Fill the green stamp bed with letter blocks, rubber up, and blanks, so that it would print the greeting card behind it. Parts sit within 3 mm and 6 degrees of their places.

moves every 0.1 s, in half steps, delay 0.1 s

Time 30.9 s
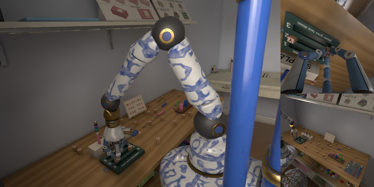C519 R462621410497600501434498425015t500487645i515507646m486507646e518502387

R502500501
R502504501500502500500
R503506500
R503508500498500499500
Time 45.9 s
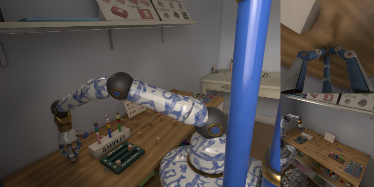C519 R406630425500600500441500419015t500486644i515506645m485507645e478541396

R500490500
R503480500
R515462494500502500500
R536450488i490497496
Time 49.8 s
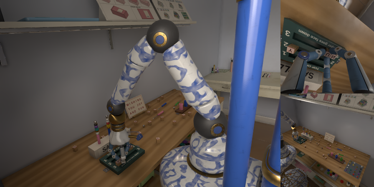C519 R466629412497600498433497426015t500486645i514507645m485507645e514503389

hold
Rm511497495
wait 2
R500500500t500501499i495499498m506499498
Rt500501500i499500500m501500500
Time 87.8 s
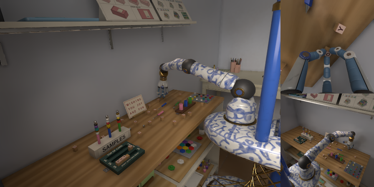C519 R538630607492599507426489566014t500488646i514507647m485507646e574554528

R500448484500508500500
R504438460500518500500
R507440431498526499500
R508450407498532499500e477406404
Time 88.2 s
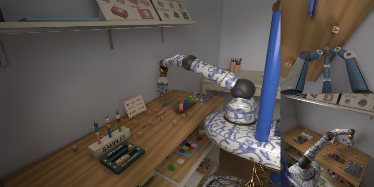C519 R539619601492599508432489572014t500488646i514507646m485507646e572540519

R510464395498534499500
R511476388498534499500
R510486385498534499500
R511496388498534499500t500505497i487496493m512496494
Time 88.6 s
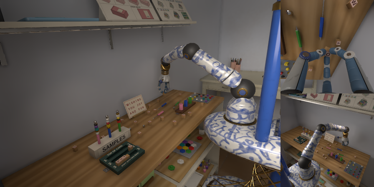C519 R540612580494599510451489586014t500488646i514507646m485507646e570523498

R508502394498532499500
R506506420498524499500
R503508448498516499500
R503506477t500505498i488497494m512497494
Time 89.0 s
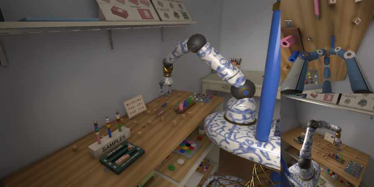C519 R541612561496599511469489594014t500488645i514507646m485507646e572516484

hold
hold
hold
B500502500
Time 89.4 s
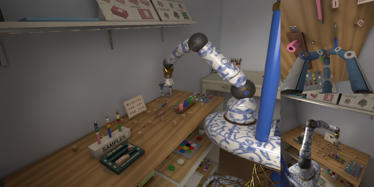C519 R542613559497599510470489595014t500488645i514508646m485508646e572516484

B500507500
R498500499 B501515500
B501523500
R498500499501502498500 B501530501
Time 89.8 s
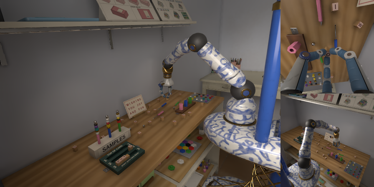C519 R539613556497599510470489595014t500488645i514508646m485508646e568516480

B501537501
R498498499500500500500 B502543501
B502548500
Rt500504498i487496494m513497494 B502552500
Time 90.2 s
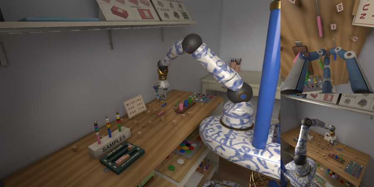C519 R527613544497599510471489595014t500488645i514508646m485508646e556516467

B502555500
B502556501
Ri487497494 B502556501
B502555501
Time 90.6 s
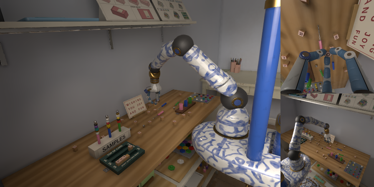C519 R511613527497599510470489595014t500488645i514508646m485508646e540516450

B502553501
B502550501
B502546500
B502540500
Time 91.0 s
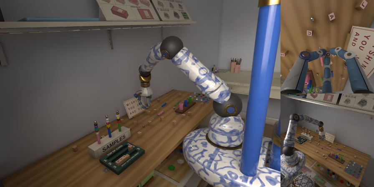C519 R496613511497599510470489595014t500488645i514508646m485508646e525516434

R502500501 B502534500
B501527501
Rt500503499 B501519500
B500511500
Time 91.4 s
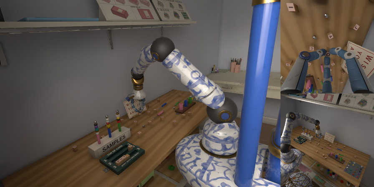C519 R487613501497599510470489595014t500488645i514508646m485508646e517516426

hold
hold
hold
hold
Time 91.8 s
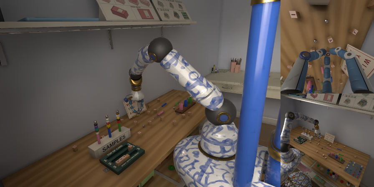C519 R486613500497599510470489595014t500488646i514508646m485508646e516516425

hold
R497494485500508500500
R492490465500520500500
R484488433500538500500
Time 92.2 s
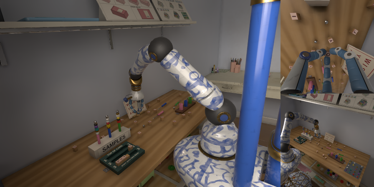C519 R485612497497599511476489597014t500488646i514508646m485508646e517515422

R477490407500554500500
R475492390500562500500
R475494385498564499500e497500408
R475498385498564499500e496508409
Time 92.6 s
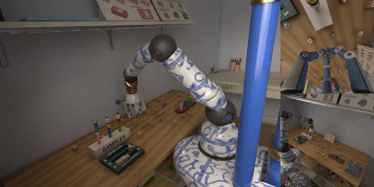C519 R480610476502599511518489598014t500488646i514508646m485508646e517513405

R472502385498564499500e496514412
R474506386498562499500t500503499e500518418
R474508386498554499500m514498494e504518421
R475514387498538499500e509516428
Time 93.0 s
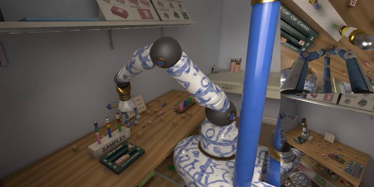C519 R475611452507599510557488581014t500488646i514508646m485508646e517516387

R477520389498522499500e513514436
R478532403i486497494e510516446
R482540421499502502500m513497494e504518460
R489536453
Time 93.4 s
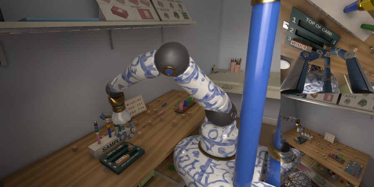C519 R470617432508599509565488575014t500488646i514508646m485509646e519520375

R495524481
R500510497
hold
R500500500
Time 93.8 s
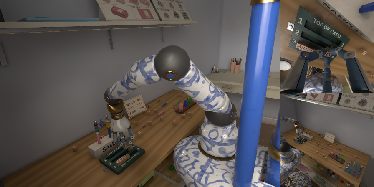C519 R469620429507599509565489576014t500488646i514508646m485508646e518521374

hold
Rt500502499
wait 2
R502500501
R502504501501502498500
R502506501
R503508503
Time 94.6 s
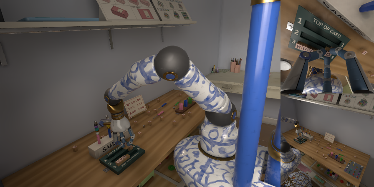C519 R469621429508599509565488575014t500488646i514508646m485508646e518522374

R503508505501502498500
R503510505
R503510503501502498500
R503508503
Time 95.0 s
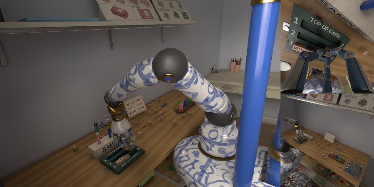C519 R470623430509599510566487574014t500488646i514508646m485508646e516523374

R503508503501502498500
R503510503
R503510503
R502510501
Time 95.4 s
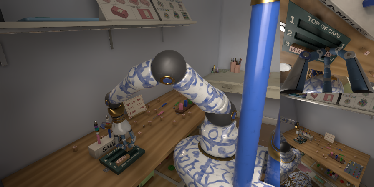C519 R471625431510599510567486573014t500488646i514508646m485508646e515524374

R500510503
R500510503
R502508501
R502508501
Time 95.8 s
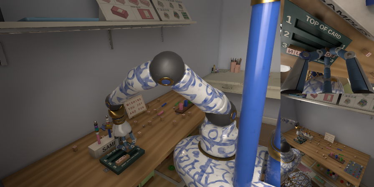C519 R471628431510599510566486573014t500488646i514508646m485508646e514525374

R502506501
hold
hold
hold
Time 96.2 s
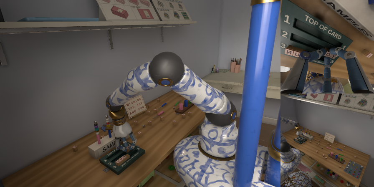C519 R471628431510599510566486573014t500488646i514508646m485508646e514525374

Rt500501499i493499497m507499497
Rt500499500i499500500m501500500
Ri501500500m499500500
Rt500498500i501501500m499501500
Rt500498500i502501500m499501500
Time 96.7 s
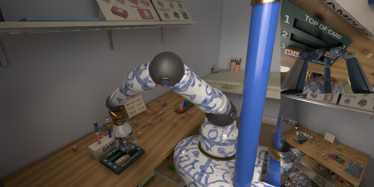C519 R471628431510599510566486573017t500487646i516508647m483509646e514525374

Rt500497500i502502500m498502500
Rt500492501i505504500m494504500
Rt500492501i504503500m495503500
Rm497502500
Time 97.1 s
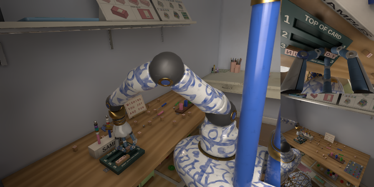C519 R471628431510599510566486573029t500480647i520511647m479512646e514525374

Rt500497500i501500500m501500500
R500496500
R500488500m501499500
R500470500500504500500
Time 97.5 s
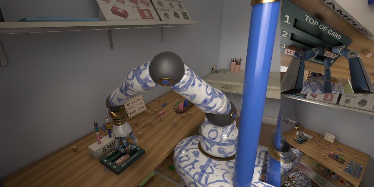C519 R471627431510599510566486573031t500477647i521512647m480512646e515525374

R499446502499510502500
R498420506497520503500
R494398511496534502500e523476506
R488386521496542502500e513482513
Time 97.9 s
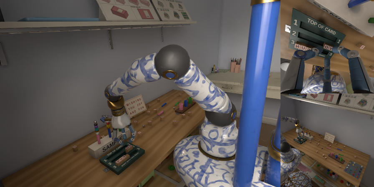C519 R470612432509599507577488563031t500477647i521512647m480511646e520519375

R481384533496546505500e502486522
R475390547496548505500
R465400559496548505500
R454418576498548506500
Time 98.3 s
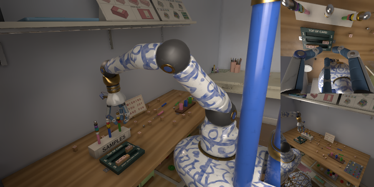C519 R465589441507600502594492534031t500477647i521512647m480511646e518518382

R447442588498548506500
R442472597498548506500
R440504600499548507500
R442536597499544507500
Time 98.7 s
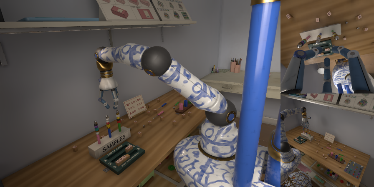C519 R454582460504600499600496501031t500477647i521512647m480511646e506525399

R448564587501538506500e448564574
R457588573501528506500e455566556
R465604556502514504500e462564541
R473614543502506504500
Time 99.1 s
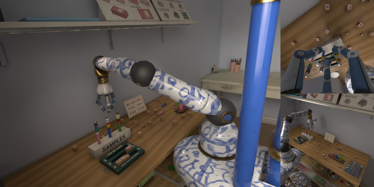C519 R445598475501600499598499481031t500477647i521512647m480511646e496538412

R482620529
R491604518
R495574509
R499542504
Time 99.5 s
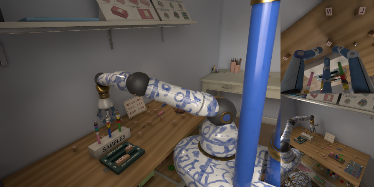C519 R442618479500600500598500480031t500477647i521512647m480511646e492547415

R500518500
hold
R500500500
hold
hold
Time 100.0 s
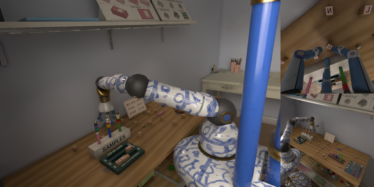C519 R442621479500600500598500480031t500477647i521512647m480511646e492548415

R502508501
R502516504
R503526505501502498500
R503530505501504498500
R502530504e493520499
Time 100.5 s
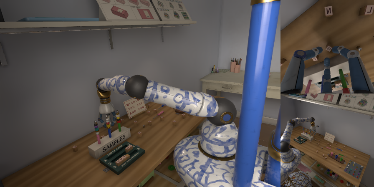C519 R443625480500600500598500479031t500477647i521512647m480511646e491550415

R502528504e494518501
R500520500e496512499
R500512500
R500506500
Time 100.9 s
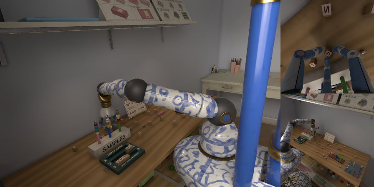C519 R443630481501600500598499478031t500477647i521512647m480511646e490553415

hold
hold
Rt500503500i497499500m502499500
Rt500508500i492496500m507496500
Rt500512500i489494500m510495500
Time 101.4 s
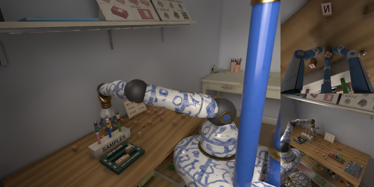C519 R443631481501600500598500478029t500478647i520511647m480511646e490553415

Rt500504500i497498500m503498500
Rt500502498i495497497m505498497
Rt500503497i491496494m508496495
Rt500506496i489495493m510495494
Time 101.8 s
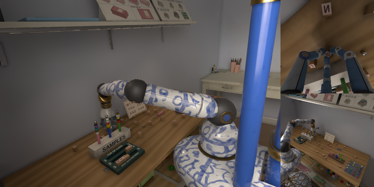C519 R443630481501600500598500478017t500485646i515507647m484508646e490553415

hold
Rt500504498i491496495m510497495
hold
hold
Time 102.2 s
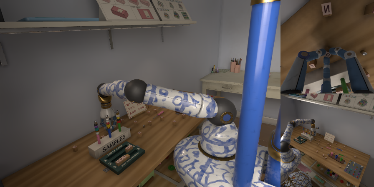C519 R443631481501600500598500478014t500487645i514506645m485507645e490553415

R500492500i491497496m510497496
R500480500
R500454497500494500500
R501428496500488500500
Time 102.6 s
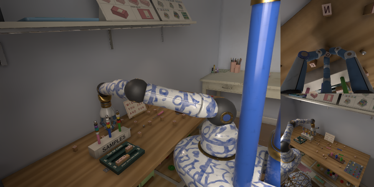C519 R443628481501600500598500479014t500487645i514506645m485507645e491551415

R502400488498480499500i490497496
R504384480498472499500e521450494
R505380465500468500500e525444482
R506382454500466500500e529444474
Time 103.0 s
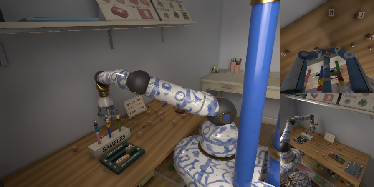C519 R443607478500600500600500495014t500487645i514507646m485507645e495540413

R509390438498466499500e533444465
R512402422498466499500e533446452
R514424403498466499500
R517446390500466497500
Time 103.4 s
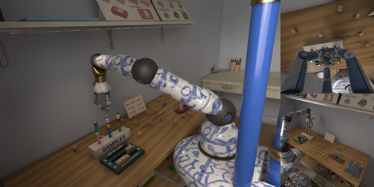C519 R445585463500600500598500519014t500487645i514507646m485507645e503528403

R517478383500466497500
R517508380498466499500m511497495
R515542386498466499500
R513568398500466497500e532496428
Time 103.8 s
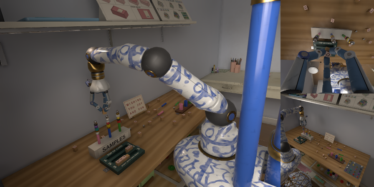C519 R448582439500600500590500543014t500487645i514507646m485507645e512521386

R512592418500466497500e518510440
R509606435500468500500
R505616455500468500500
R504616470500468500500
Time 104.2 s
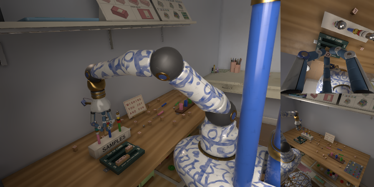C519 R450602423501600500577499563014t500487645i514507646m485507645e514524376

R503602484500476500500i490497495
R502582494500484500500m511497495e479530491
R500552497
R498528499i490498496
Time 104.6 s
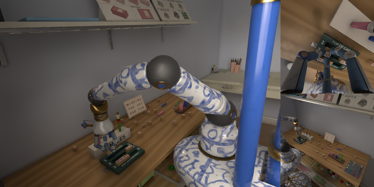C519 R450622420502600501566498575014t500487645i514507646m485507645e510529374

R500510500
hold
hold
hold
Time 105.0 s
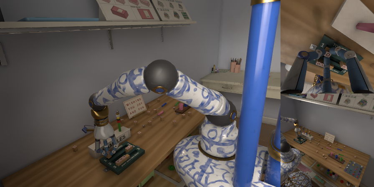C519 R450624420502600501566498575014t500487644i514507646m485507645e510530374

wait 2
Rm511498495
hold
Rt500503499
Rm511497495
hold
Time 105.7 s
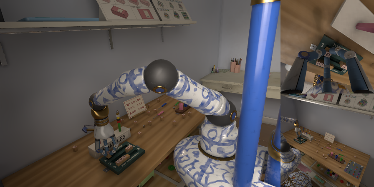C519 R450624420502600501566498575014t500487645i514507646m485508645e510530374

R500502500503500500500
R499506502504502498500
R497508503504504498500
R497508503504504498500
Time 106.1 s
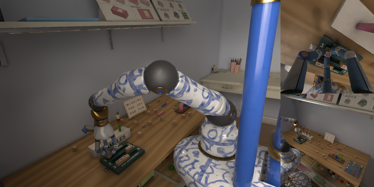C519 R450625420503600502567497574014t500487645i514507646m485508645e509531373

R499510502i489498495
R500512500
R502512501
R502510501
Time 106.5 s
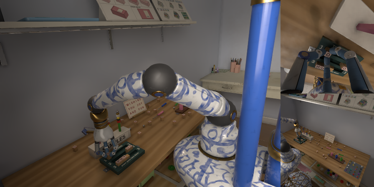C519 R450627420503600504568495573014t500487645i514507646m485508645e508533373

R500508500
R500506500
R500504500
hold
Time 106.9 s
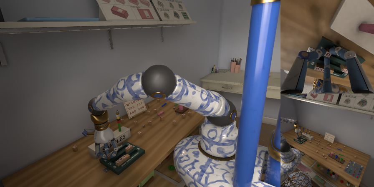C519 R450629420503600504568495573014t500487645i514507646m485508645e508533373

hold
Rt500501500i495499498m506499498
Rt500499500i500499500m501500500
Ri501500500m499500500
Rt500498500i501501500m499501500
Rt500498500i501502500m498501500
Rt500497500i502502500m498502500
Rt500496500i503503500m497502500
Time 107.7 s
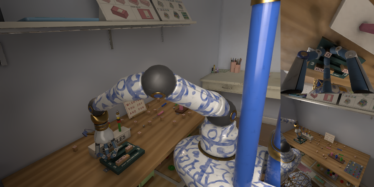C519 R450629420503600504568495573019t500485645i517508646m483508646e508533373

Rt500496500i503502500
Rt500495501i502502500
Rt500496501m499501500
R500494500t500497501i501501500
